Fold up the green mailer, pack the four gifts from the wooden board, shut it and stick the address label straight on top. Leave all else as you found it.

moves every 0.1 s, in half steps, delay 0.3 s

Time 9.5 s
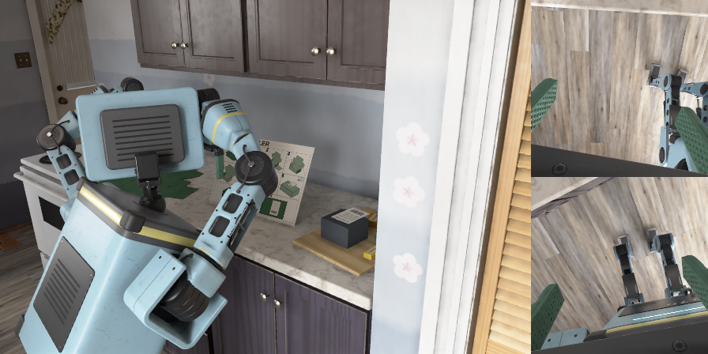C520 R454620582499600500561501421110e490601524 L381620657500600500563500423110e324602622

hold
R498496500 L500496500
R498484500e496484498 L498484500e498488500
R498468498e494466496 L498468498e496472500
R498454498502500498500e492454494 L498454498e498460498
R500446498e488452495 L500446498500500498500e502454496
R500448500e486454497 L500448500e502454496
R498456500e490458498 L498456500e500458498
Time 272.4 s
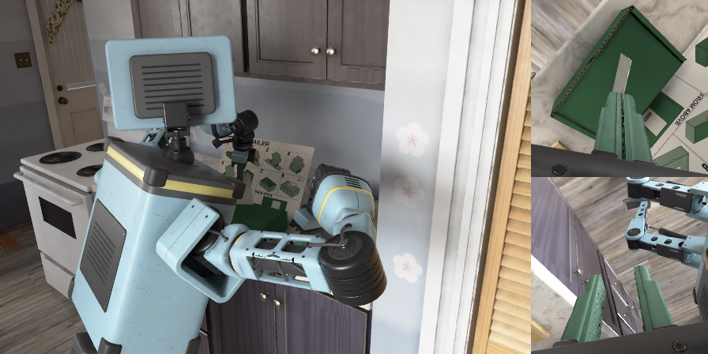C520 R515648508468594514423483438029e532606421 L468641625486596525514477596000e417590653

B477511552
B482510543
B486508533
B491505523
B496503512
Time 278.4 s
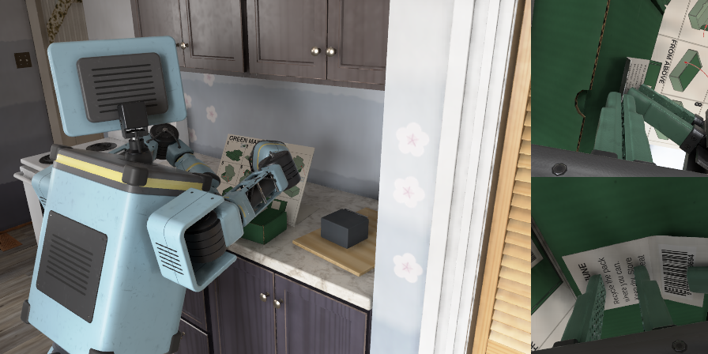C520 R484676637481597515443501418028e506610554 L475673626535546582527412538000e410606628

L495482486
L485478469
L482478461e509480488
L476476463498500500506e507468484
L448474492494500506500e472460507
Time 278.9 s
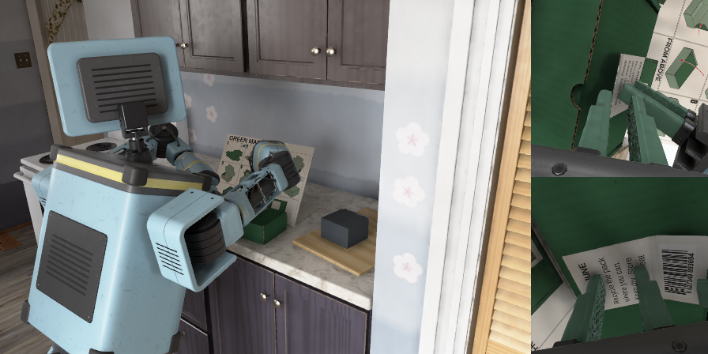C520 R484676637481597515443501418028e506610554 L474670624535546582527412538016e410604627

L419472526490500510500
L402474548486500509500
L400472552484500509500
L400470552483500511500
L408472548485500511500e361470526
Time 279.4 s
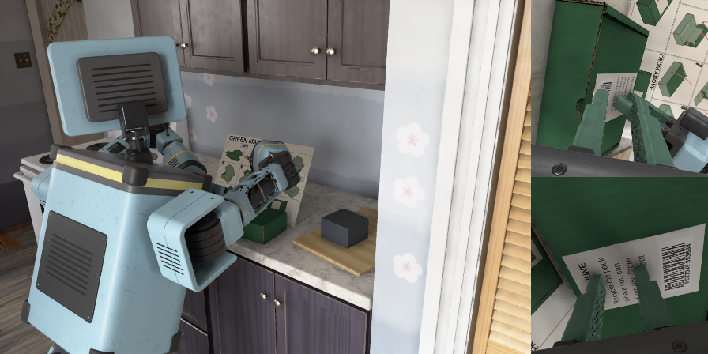C520 R484676637481597515443501418028e506610554 L459663621533552579531415543022e404596629

L443484531
L481496511
hold
hold
hold
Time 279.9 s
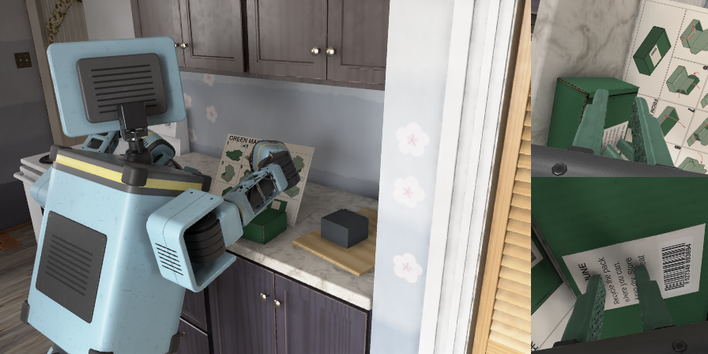C520 R484676637481597515443501418028e506610554 L437657632529563572537423552022e370589639

hold
L502500504
hold
L500500504
L500500504
hold
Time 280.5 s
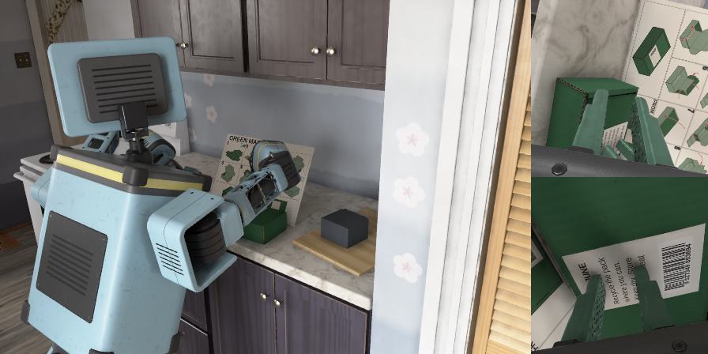C520 R484676637481597515443501418028e506610554 L438657632528563572537423552022e370589639

hold
R490496490
R481478477
R476480465
R474502459
R481526471
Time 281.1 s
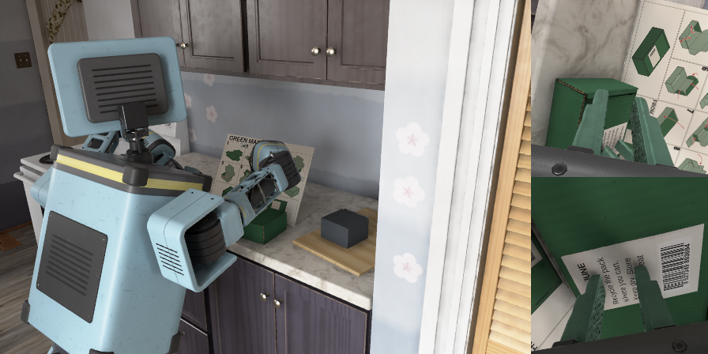C520 R484675636481597514443501418029e506609553 L438657632528563572537423552022e370589639

R494532490
R498522500
R500516500
hold
hold
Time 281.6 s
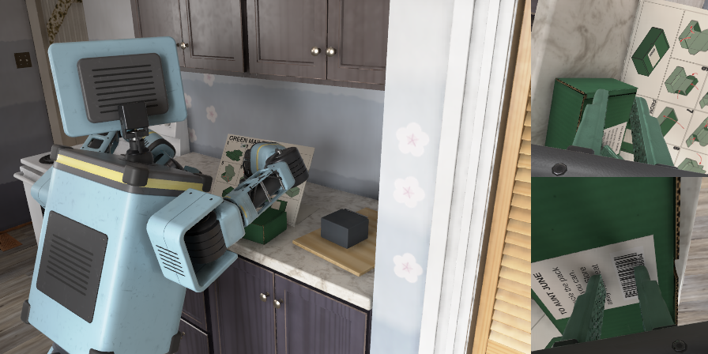C520 R479676629481597515443501418028e511606549 L438657632528563572537423552022e370588639

R500516500502500498500
R498516500504502496500
R498516500506502496500
R498516500506502496500
R498516500504502496500
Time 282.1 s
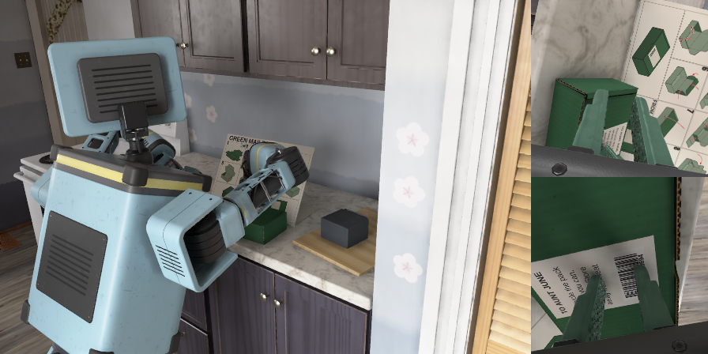C520 R479676629482597517442504418028e511606549 L438657632528563572537423552022e370589639

hold
hold
R498492500494498504500
R502466498490496508500
R515446487494498508500
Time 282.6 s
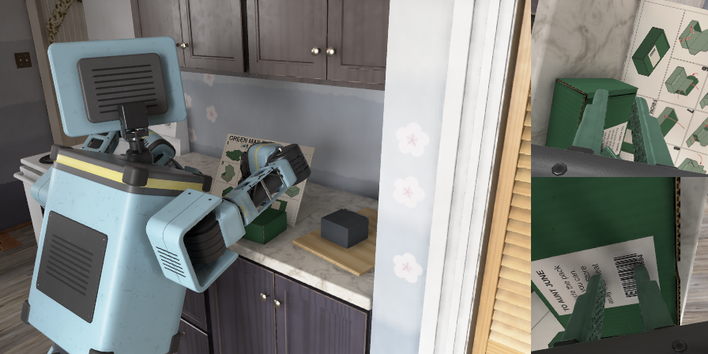C520 R479676629485597521441508420028e512603547 L438657632528563572537423552022e370589639

R529444467496498506531e526468465 L500500498498500500538
R547452444498498504500
R559458431502500504500
R566462423502500506500
R568460421502500506500
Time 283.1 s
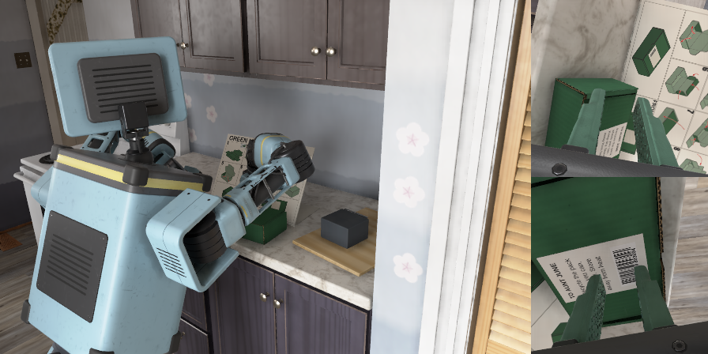C520 R483665624480597515443501418029e515600544 L438657632528563572537423553035e370589639

R568460423502500504500e548486410
R561462429502500504500e538488418
R538478456e522496447
R513494485e507500484
Re500500500
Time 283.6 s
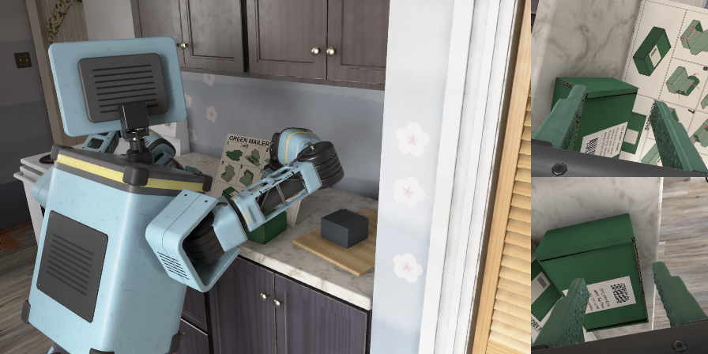C520 R500654603476595518443500418060e530595521 L438657632528564572537424553060e370589639

hold
L500500500
hold
L500500498
R502502500 L500500496
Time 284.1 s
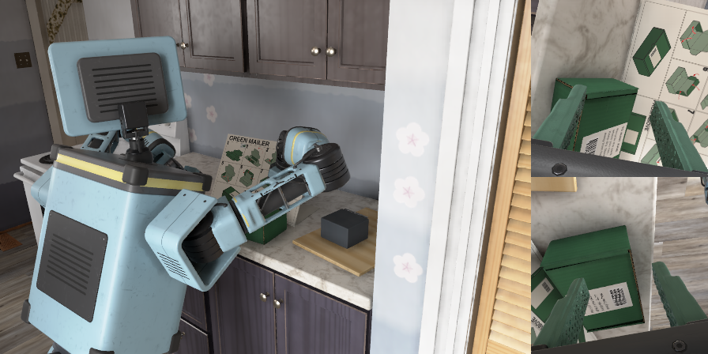C520 R503652599475595518443500418060e533594514 L438657632528564572537424553060e370588639

hold
R502500498
hold
hold
hold
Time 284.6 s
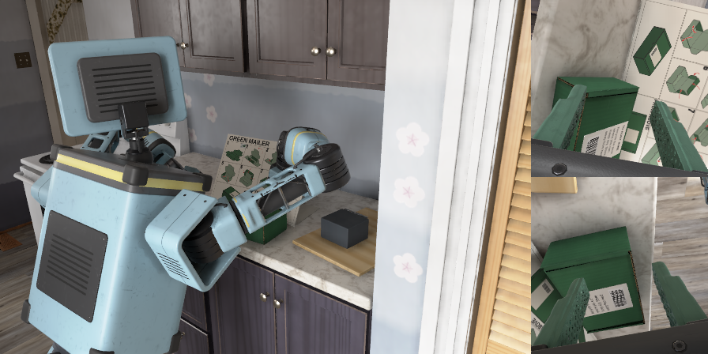C520 R504653599475595518443500418060e533594514 L438657632528564572537424553060e370588639

hold
hold
hold
hold
hold
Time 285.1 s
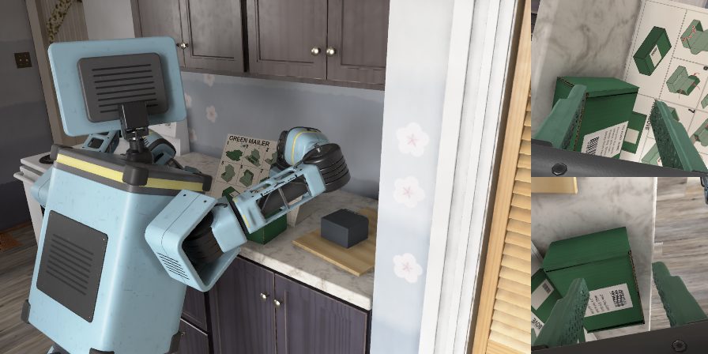C520 R504652599475595518443500418060e533594514 L438657632528564572537424553060e370588639

hold
hold
hold
hold
hold
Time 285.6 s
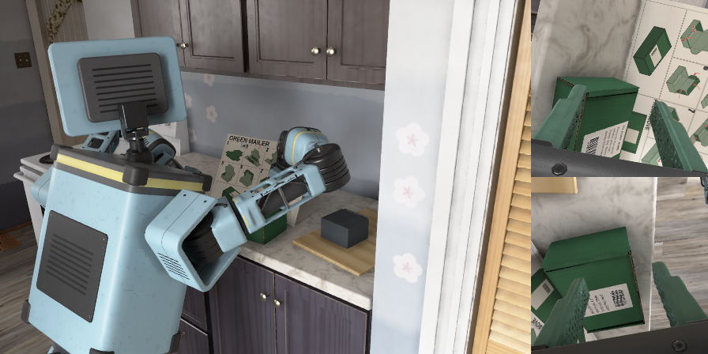C520 R504652599475595518443500418060e533594514 L438657632528564572537424553060e370588639

done
